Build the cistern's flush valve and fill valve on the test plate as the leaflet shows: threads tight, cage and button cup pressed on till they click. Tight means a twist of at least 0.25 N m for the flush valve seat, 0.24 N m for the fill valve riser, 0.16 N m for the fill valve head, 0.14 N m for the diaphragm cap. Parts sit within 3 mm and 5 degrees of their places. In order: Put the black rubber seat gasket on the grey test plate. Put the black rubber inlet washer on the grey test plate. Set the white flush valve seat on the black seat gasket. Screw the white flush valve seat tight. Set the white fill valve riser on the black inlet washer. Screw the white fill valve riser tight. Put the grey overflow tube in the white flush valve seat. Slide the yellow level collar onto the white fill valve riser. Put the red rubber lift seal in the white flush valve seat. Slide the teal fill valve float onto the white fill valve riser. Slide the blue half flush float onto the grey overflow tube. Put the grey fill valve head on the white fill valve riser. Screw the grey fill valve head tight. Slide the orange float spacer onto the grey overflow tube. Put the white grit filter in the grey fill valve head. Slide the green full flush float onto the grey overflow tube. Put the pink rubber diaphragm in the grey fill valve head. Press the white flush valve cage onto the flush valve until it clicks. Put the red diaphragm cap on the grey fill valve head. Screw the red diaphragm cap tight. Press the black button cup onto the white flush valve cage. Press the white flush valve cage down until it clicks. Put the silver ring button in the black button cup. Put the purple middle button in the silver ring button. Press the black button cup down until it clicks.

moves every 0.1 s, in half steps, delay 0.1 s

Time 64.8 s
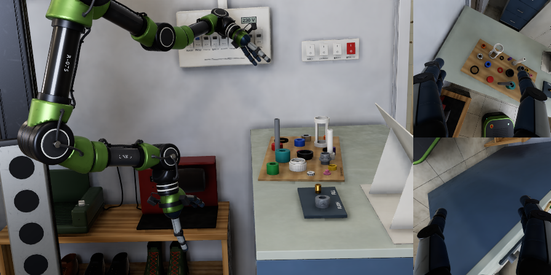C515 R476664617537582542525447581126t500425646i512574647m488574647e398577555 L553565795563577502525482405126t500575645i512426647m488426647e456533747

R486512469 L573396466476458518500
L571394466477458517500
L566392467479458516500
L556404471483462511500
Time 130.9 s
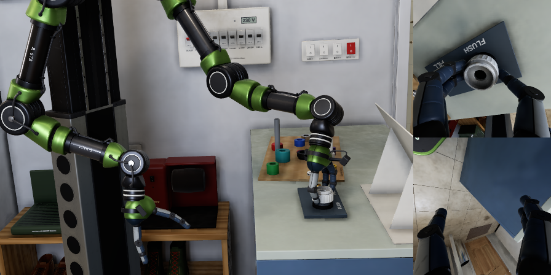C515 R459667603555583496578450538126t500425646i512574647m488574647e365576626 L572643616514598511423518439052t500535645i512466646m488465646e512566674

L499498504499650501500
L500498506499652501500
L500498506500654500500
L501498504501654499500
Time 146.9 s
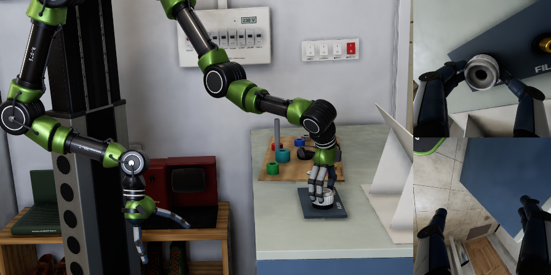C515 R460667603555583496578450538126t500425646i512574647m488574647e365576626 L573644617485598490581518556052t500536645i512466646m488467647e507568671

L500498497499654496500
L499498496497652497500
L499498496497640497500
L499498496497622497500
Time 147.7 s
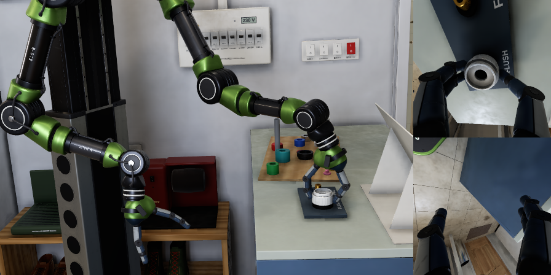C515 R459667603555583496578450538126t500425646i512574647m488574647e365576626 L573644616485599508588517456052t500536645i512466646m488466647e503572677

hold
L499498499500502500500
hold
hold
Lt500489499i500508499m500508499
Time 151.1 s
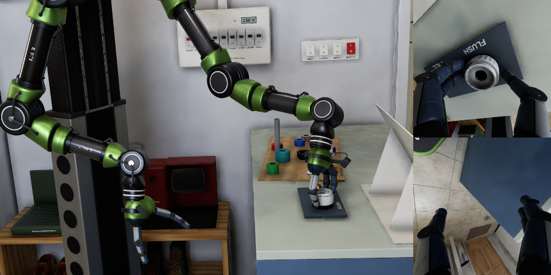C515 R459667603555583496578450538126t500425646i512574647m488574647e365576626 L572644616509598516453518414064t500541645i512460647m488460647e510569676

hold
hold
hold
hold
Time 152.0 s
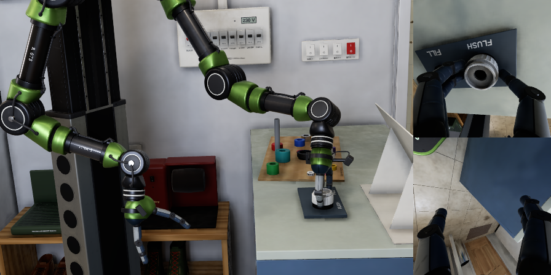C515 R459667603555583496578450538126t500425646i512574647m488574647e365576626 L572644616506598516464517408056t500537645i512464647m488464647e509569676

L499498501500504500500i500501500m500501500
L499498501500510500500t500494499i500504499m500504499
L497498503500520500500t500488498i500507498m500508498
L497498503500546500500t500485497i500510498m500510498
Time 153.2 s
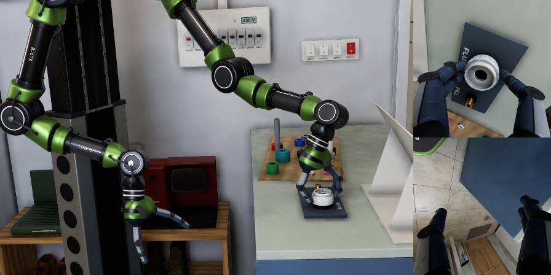C515 R459667603555583496578450538126t500425646i512574647m488574647e365576626 L572645616518598499402518505052t500536645i512466646m488466646e516561669

L501498504503654500500
L501498504501654499500
L501498504501654499500
L503498503501654499500
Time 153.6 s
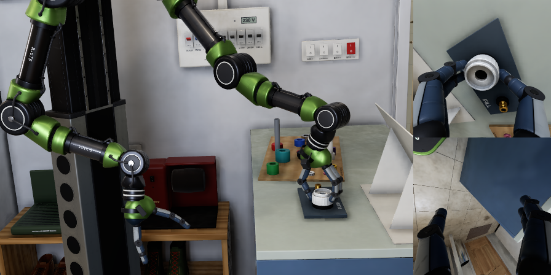C515 R459667603555583496578450538126t500425646i512574647m488574647e365576626 L572645617510598485445518581052t500536645i512466646m488466646e516560666

L503498503501654499500
L504498501501654499500
L504498501500656497500
L503498500500656497500
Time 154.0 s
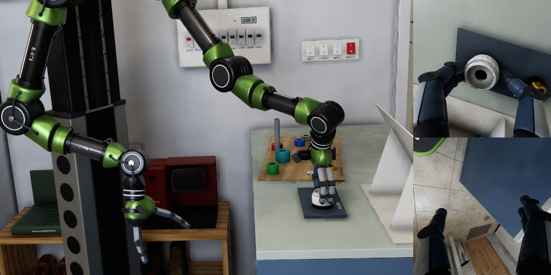C515 R460667603555583496578450538126t500425646i512574647m488574647e365576626 L572645617495598483523518596052t500536645i512466646m488466646e511563668

L503498500500656497500
L503498497500654497500
L503498497499654496500
L500498497497654497500
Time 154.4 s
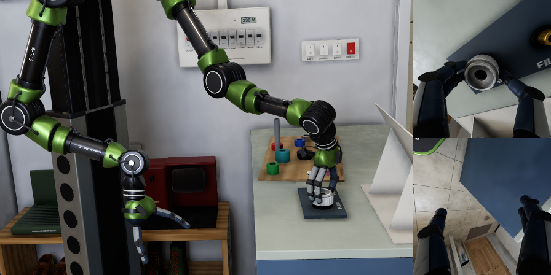C515 R460667603555583496578450538126t500425646i512574647m488574647e365576626 L573645617484598491581518556052t500536645i512466646m488466646e506568672

L500498497497652497500
L499498496497640497500
L499498496497622497500
L500498497497584497500
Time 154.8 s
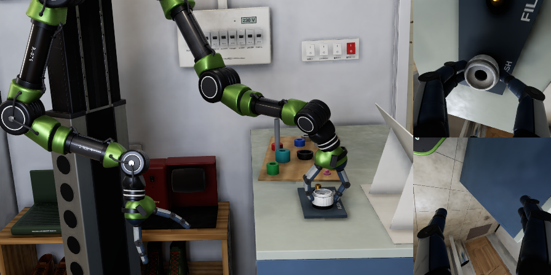C515 R460667603555583496578450538126t500425646i512574647m488574647e365576626 L573645616482598504597518482052t500536645i512466646m488466646e503572676

hold
L500496500497520500500
hold
hold
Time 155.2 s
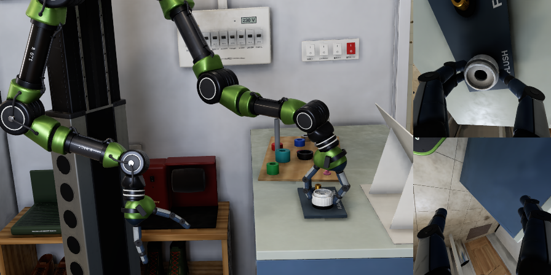C515 R459667603555583496578450538126t500425646i512574647m488574647e365576626 L573645616485599508588517456052t500536645i512466646m488466646e503572677

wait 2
Lt500489498i500508499m500508499
L497498500500496500500t500496500i500503500m500503500
L499498501500488500500t500501500i500499500m500499500
L499498501500472500500t500502500i500498500m500498500
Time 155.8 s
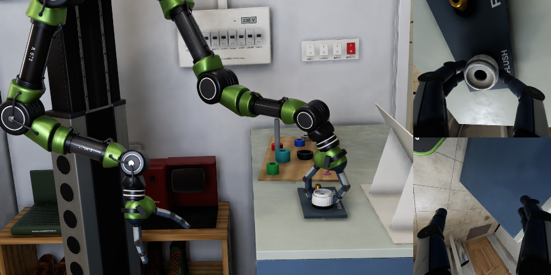C515 R459667603555583496578450538126t500425646i512574647m488574647e365576626 L573645616485599508588517456053t500536645i512465646m488465647e503572677

L499498501500442500500t500503500i500497500m500497500
L497498503500412500500t500504500i500496500m500496500
L499498504500382500500
L499498504500364500500
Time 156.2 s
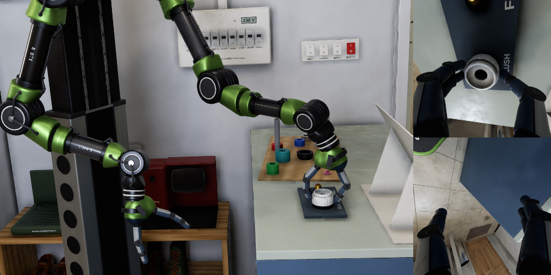C515 R459667603555583496578450538126t500425646i512574647m488574647e365576626 L572645616482598502597518486060t500540645i512462646m488462647e503571676

L500498506501352499500
L500498506501348499500i500499500
L501498504501346499500
L499498504501346499500
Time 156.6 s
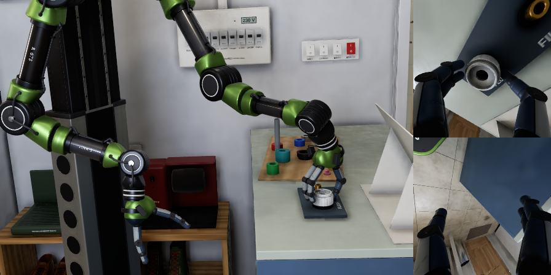C515 R459667603555583496578450538126t500425646i512574647m488574647e365576626 L572645616487598487572519567063t500541645i512460646m488460647e507568671

L499498504503346500500
L496496504503346500500
L496496504503346500500
L496498504501346501500
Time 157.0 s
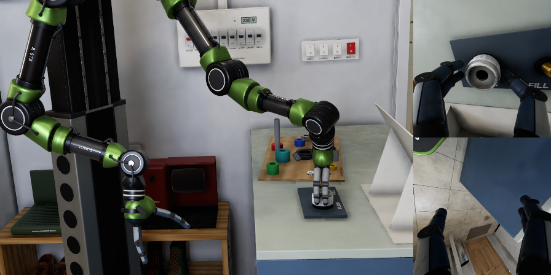C515 R459667603555583496578450538126t500425646i512574647m488574647e365576626 L572645616499598482509518598063t500541645i512460646m488460647e512563667

L496498504501346501500
L497498503501346501500
L496498501501346501500
L496496501500346503500
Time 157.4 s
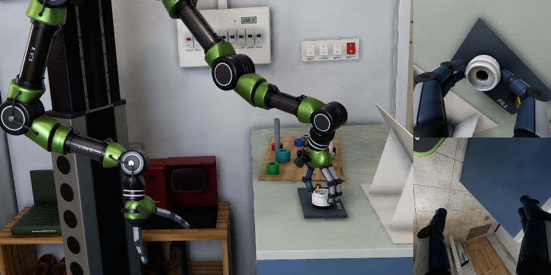C515 R459667603555583496578450538126t500425646i512574647m488574647e365576626 L572645616513598487433519572063t500541645i512460646m488460647e516560666

L496496501500346503500
L496496501500346503500
L497498500500346503500
L497498500499346501500
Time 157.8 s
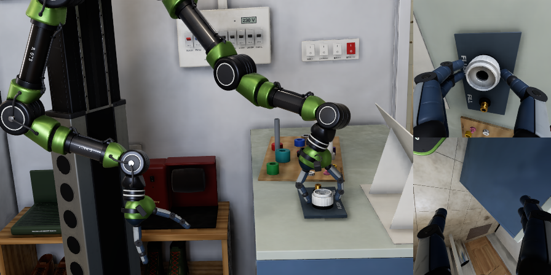C515 R459667603555583496578450538126t500425646i512574647m488574647e365576626 L572645616519598501402519499063t500541645i512460646m488460647e516562670

L497498500499346501500
L497498500497346500500
L499498499497344500500
L499498499497344500500
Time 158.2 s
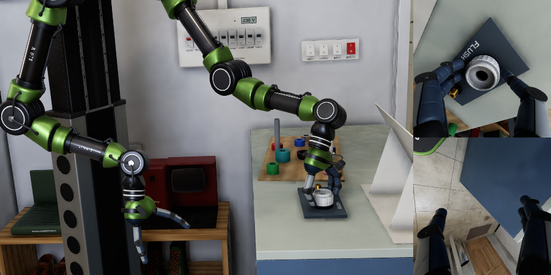C515 R459667603555583496578450538126t500425646i512574647m488574647e365576626 L573645616511598516443519420063t500541645i512460646m488460647e511567675

L500498500497346500500
L500498500497348500500
L500498500496360499500
L500498497497378497500
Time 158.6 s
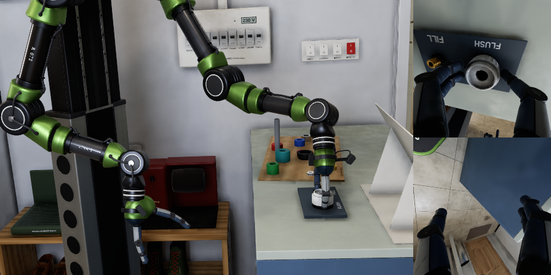C515 R459667603555583496578450538126t500425646i512574647m488574647e365576626 L573645617496598518520519404063t500541645i512460646m488460647e506571678

L500498497497418497500
L500498497499454499500
hold
hold
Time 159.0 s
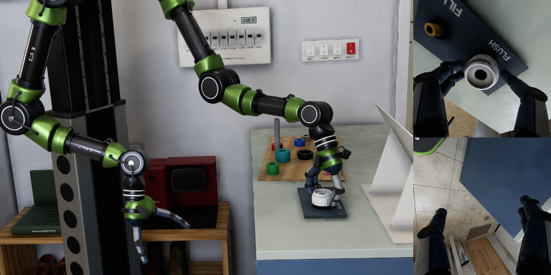C515 R459667603555583496578450538126t500425646i512574647m488574647e365576626 L573645616491598515552518416063t500541645i512460646m488460647e504572678

hold
hold
L497500503499500499500t500496500i500504500m500504500
L496500501t500495500i500505500m500505500
Lm500505500
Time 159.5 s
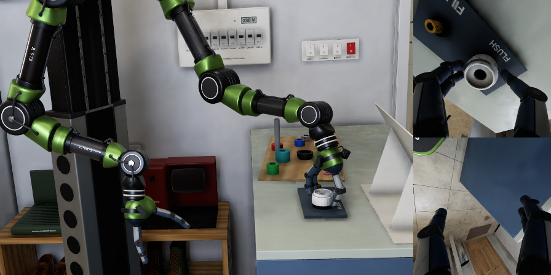C515 R459667603555583496578450538126t500425646i512574647m488574647e365576626 L573645616491599515554517417058t500538645i512463646m488463647e504572678

Lt500495500i500505500m500505500
L499500501500502500500t500495500i500500501m500505500
L499500501500504500500t500498500i500502500m500502500
L499500501500510500500t500493499i500506499m500505499
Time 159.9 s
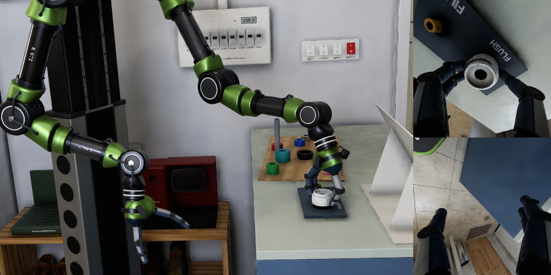C515 R459667603555583496578450538126t500425646i512574647m488574647e365576626 L572645616491599514553517417054t500536645i512464647m488465647e504572678

L497498503500520500500t500489498i500511498m500509498
L496498501500546500500t500487497i500511498m500511498
L496498501500576500500t500486497i500511498m500511498
L496498501500606500500
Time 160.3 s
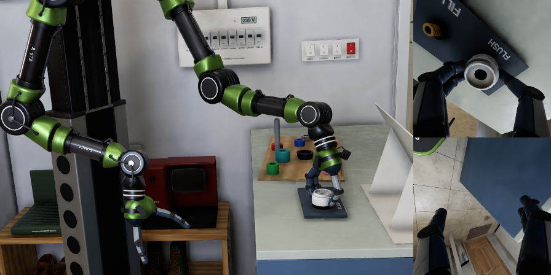C515 R459667603555583496578450538126t500425646i512574647m488574647e365576626 L572645616493599516540517410052t500535645i512465646m488466646e504572679

L496498501500630500500
L496498501500644500500
L494498503500650500500
L496498501499652501500
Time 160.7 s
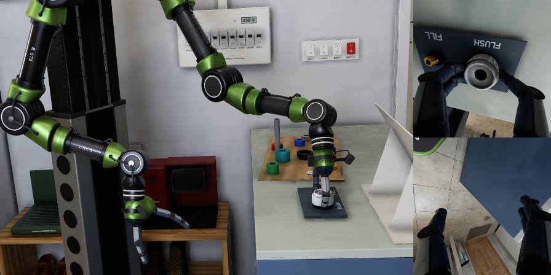C515 R459667603555583496578450538126t500425646i512574647m488574647e365576626 L572645616506598517475518405052t500535645i512466646m488466646e508570677

L497498503499654501500
L497498503501654501500
L497498503501654501500
L499498504501652501500
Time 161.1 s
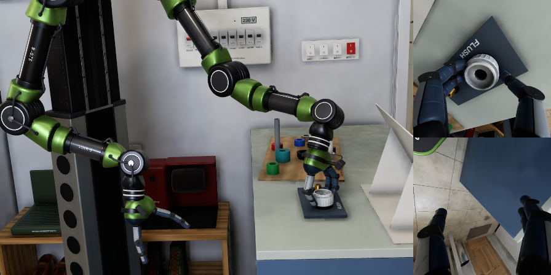C515 R459667603555583496578450538126t500425646i512574647m488574647e365576626 L572645616517598508413518454052t500535645i512466646m488466646e514565672

L499498504501652501500
L500498503503654500500
L500498503503654500500
L500498503503654500500
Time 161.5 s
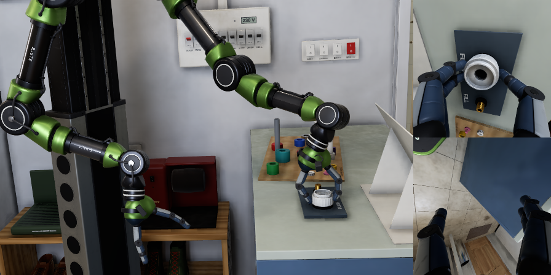C515 R459667603555583496578450538126t500425646i512574647m488574647e365576626 L572645617516598491411518542052t500535645i512466646m488466646e516560668

L501498501501654499500
L501498501501654499500
L501498501503654497500
L503498500503654497500
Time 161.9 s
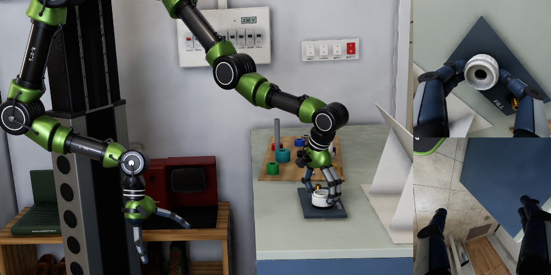C515 R460667603555583496578450538126t500425646i512574647m488574647e365576626 L572645617506598483461518590052t500535645i512466646m488466646e515561666

L501498499501654496500
L501498499500654497500
L501498499500652497500
L501498499500642497500
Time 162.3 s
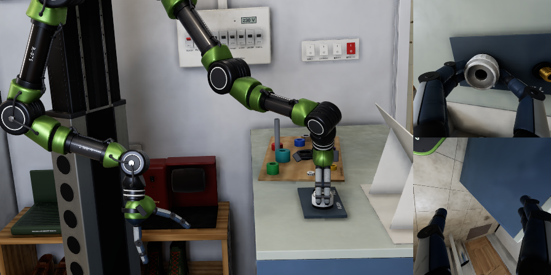C515 R460667603555583496578450538126t500425646i512574647m488574647e365576626 L573645617490598484549519585052t500536645i512466646m488467646e510565669

L499498499501622496500
L499498499499584496500
L497498500499548496500
hold
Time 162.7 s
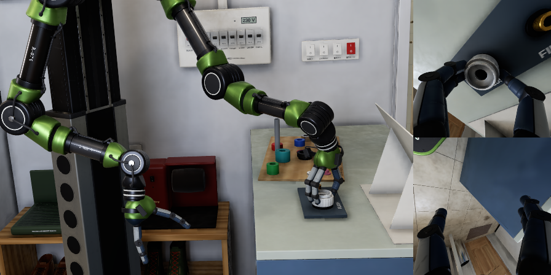C515 R460667603555583496578450538126t500425646i512574647m488574647e365576626 L573645617485598492585517549052t500536645i512466646m488467646e506569672

hold
hold
hold
L499496499499518499500
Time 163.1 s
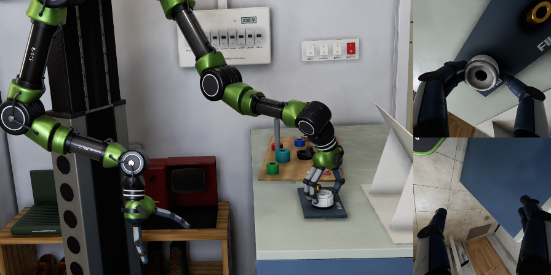C515 R459667603555583496578450538126t500425646i512574647m488574647e365576626 L572645617485599492587517547052t500536645i512466646m488467646e505569673

L500496497500530500500
L500498497500530500500
hold
hold
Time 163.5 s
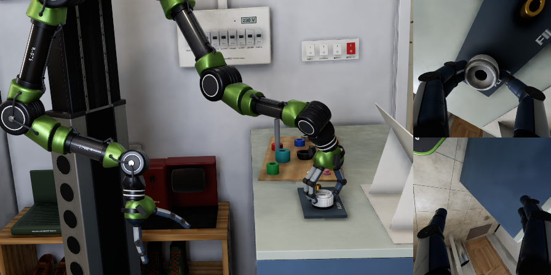C515 R460667603555583496578450538126t500425646i512574647m488574647e365576626 L573645616484599494592517536052t500536645i512466646m488467646e505569673

L499498501
hold
L499498501497504500500
hold
hold
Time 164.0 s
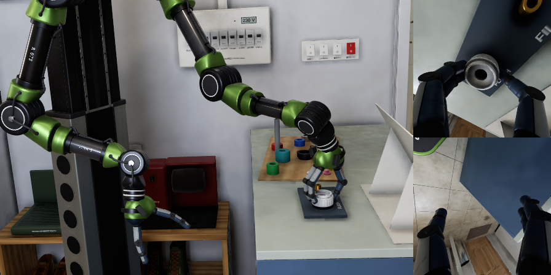C515 R459667603555583496578450538126t500425646i512574647m488574647e365576626 L573645616484599494592517535052t500536645i512466646m488467646e505570673

Lt500489499i500508499m500507499
Lt500496500i500503500m500502500
Lt500501500i500499500m500499500
Lt500502500i500498500m500498500
Lt500503500i500497500m500497500
Lt500504500i500496500m500496500
